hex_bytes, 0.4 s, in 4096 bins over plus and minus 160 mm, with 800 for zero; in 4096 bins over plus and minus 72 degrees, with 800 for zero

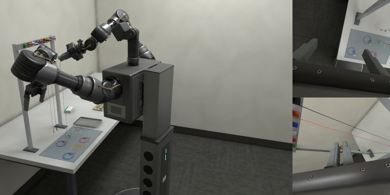R -507 390 1613, -90 44 0, 34 70 62, 8. L -566 556 1290, -28 96 9, 29 0 96, 110. Base. Camera 1659, 1 37 93, 100 -2 0

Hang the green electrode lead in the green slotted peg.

928409726961927501F207D979B84B80080080000A800800800
